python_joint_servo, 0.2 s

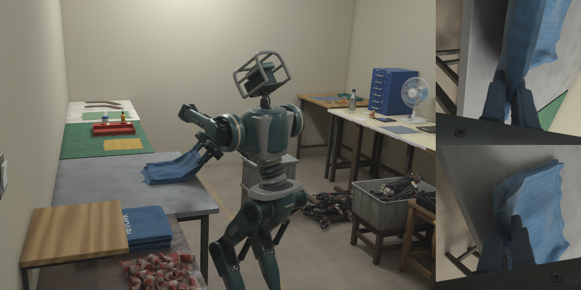R joints 29 -1 -62 119 -156 85 101, 311 169 896, 26 66 -70, 28 64 71, 8. L joints 98 2 -116 85 77 -104 -122, 490 91 896, 29 65 -70, 28 64 71, 8. Torso joints 353. Base. Camera -1367 1430 1639, 74 -61 -29, -63 -78 2
right.servo_j([0.513, -0.015, -1.080, 2.083, -2.716, 1.484, 1.770])
right.gripper.move(0.008)
left.servo_j([1.717, 0.027, -2.032, 1.483, 1.342, -1.808, -2.127])
left.gripper.move(0.008)
torso.move(0.353)
base.move(0.000, 0.000, 0.000)

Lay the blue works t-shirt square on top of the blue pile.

right.servo_j([0.638, -0.068, -1.090, 2.052, -2.632, 1.607, 1.852])
right.gripper.move(0.004)
left.servo_j([1.783, 0.074, -2.018, 1.523, 1.415, -1.759, -2.154])
left.gripper.move(0.006)
